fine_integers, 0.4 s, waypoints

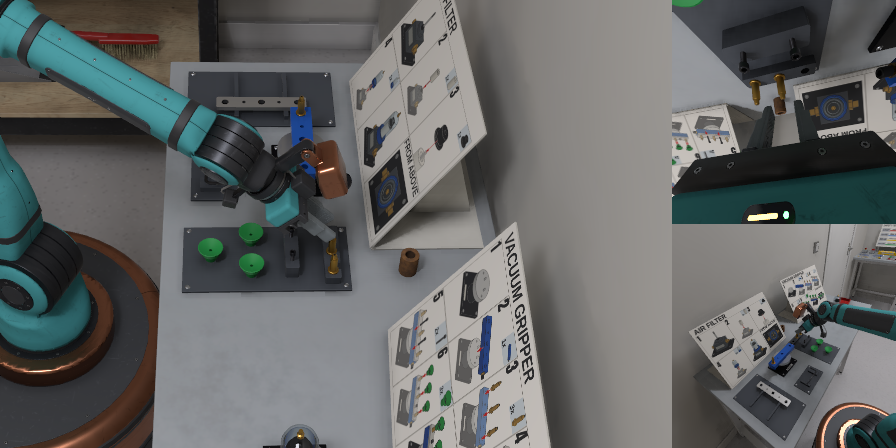R 558 -193 84, 68 -4 -73, 6 100 0, 28. Camera 343 -1339 1370, 13 66 -74, 99 -12 7
55772,-19274,8414,652,23940,-291,2848

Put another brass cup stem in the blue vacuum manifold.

57296,-19428,4231,592,23952,-147,2848
